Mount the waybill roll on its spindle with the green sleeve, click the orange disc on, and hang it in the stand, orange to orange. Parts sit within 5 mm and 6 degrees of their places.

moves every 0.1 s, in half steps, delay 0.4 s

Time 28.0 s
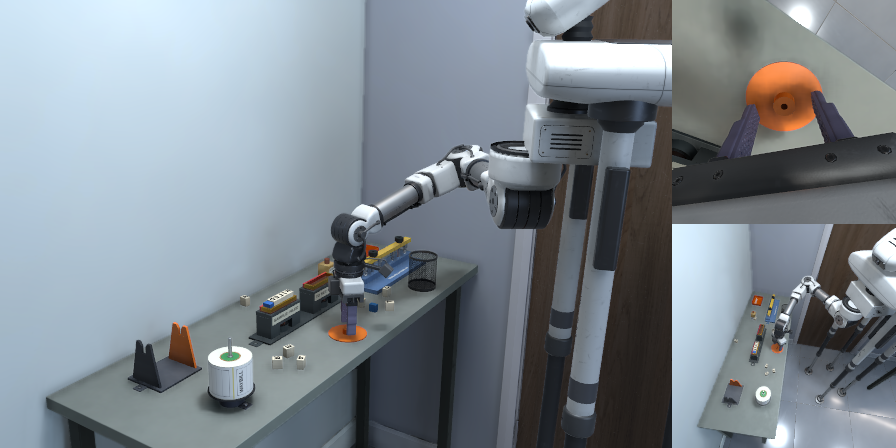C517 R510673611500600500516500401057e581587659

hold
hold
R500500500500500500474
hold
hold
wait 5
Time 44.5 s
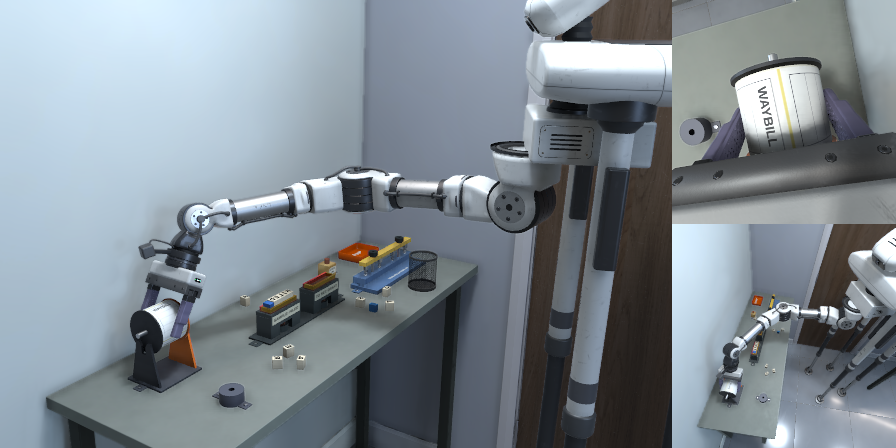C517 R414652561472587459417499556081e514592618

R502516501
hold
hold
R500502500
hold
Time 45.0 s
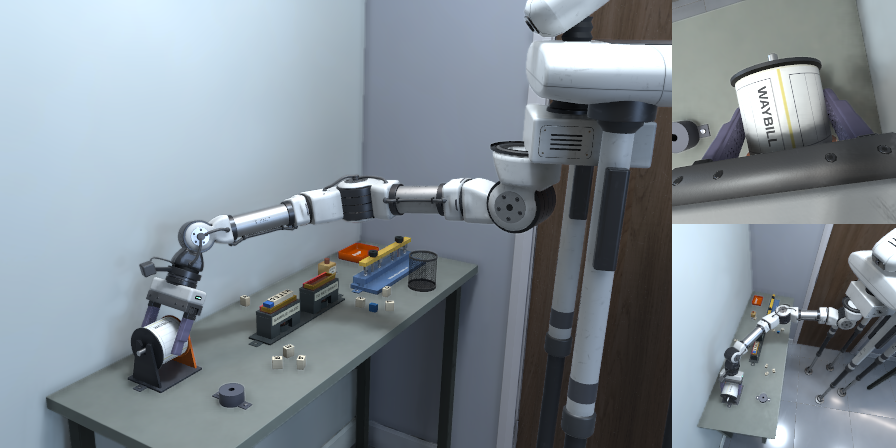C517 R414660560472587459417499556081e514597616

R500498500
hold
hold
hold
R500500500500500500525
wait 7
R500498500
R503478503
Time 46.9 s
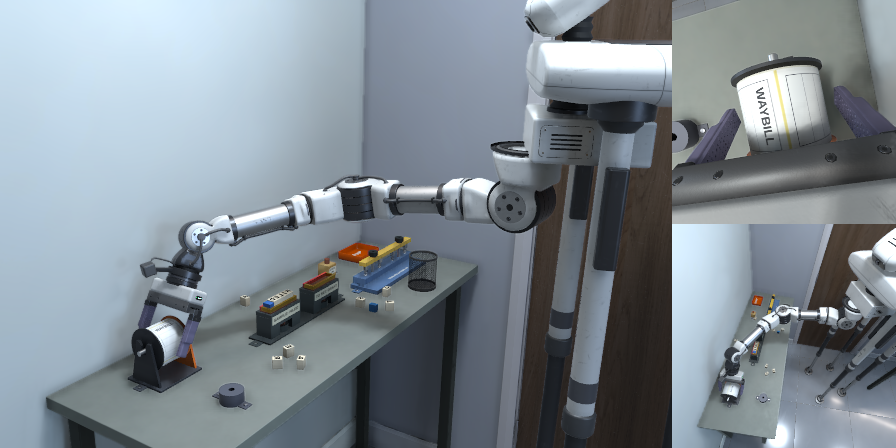C517 R414658561472587459417499556106e515595618

R504454506
R501482503
hold
hold
hold
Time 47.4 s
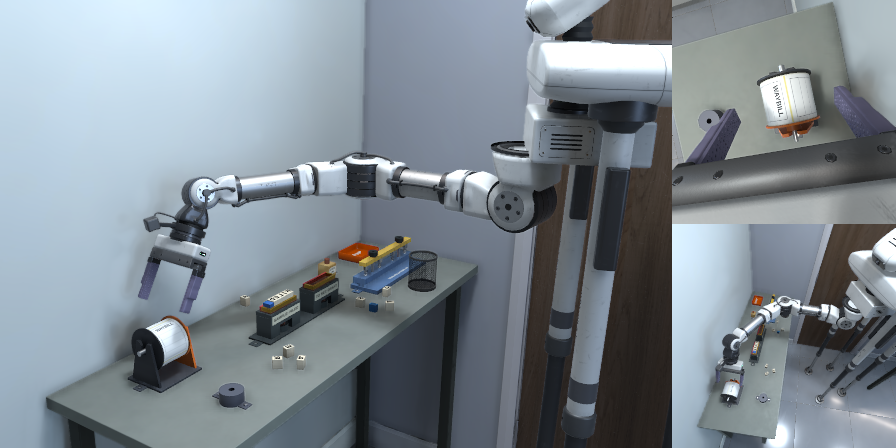C517 R416636564472587459417499556106e517585622

hold
hold
hold
hold
hold
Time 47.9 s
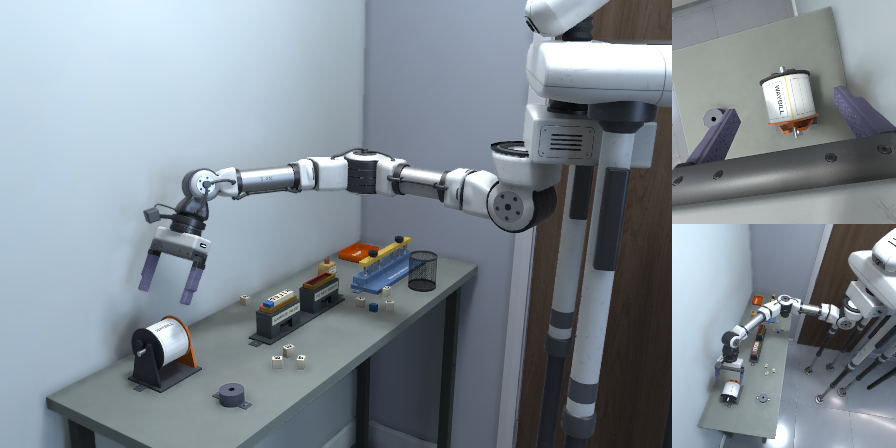C517 R417634564472587459417499556106e517583622

hold
hold
hold
hold
hold
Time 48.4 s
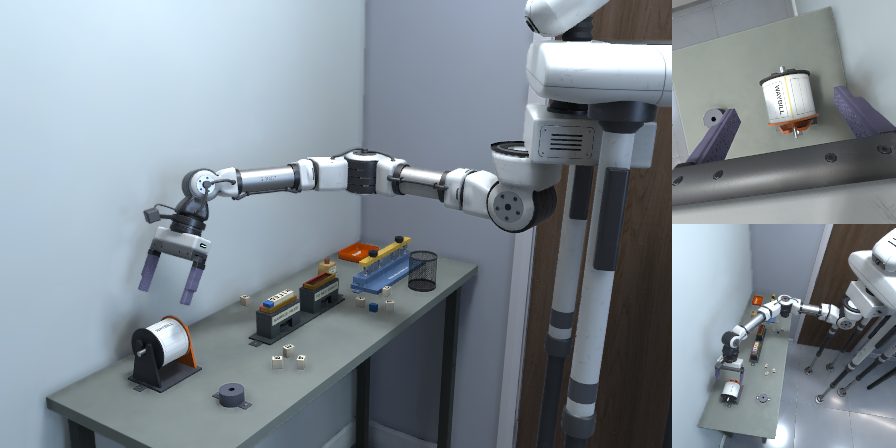C517 R417634564472587459417499556106e517583622

done
